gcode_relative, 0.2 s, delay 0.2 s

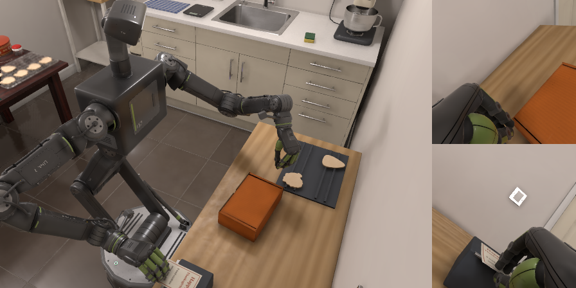R 398 -390 82, 72 -2 -69, 69 1 72, 2, tips 15 38 123, 20 54 125, 4 56 125, -12 52 121, -27 52 110. L 581 113 149, -14 -24 -96, -87 50 1, 0, tips 15 -41 124, 21 -51 126, 4 -50 125, -13 -51 121, -27 -52 110. Base. Camera 724 -776 1012, -30 68 -66, 90 43 3

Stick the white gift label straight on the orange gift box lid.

T1 G91 G1 X-2.9 Y-0.2 Z12.1 A0.0 B0.0 C0.0 S0.0
T2 G91 G1 X0.4 Y-0.1 Z-0.2
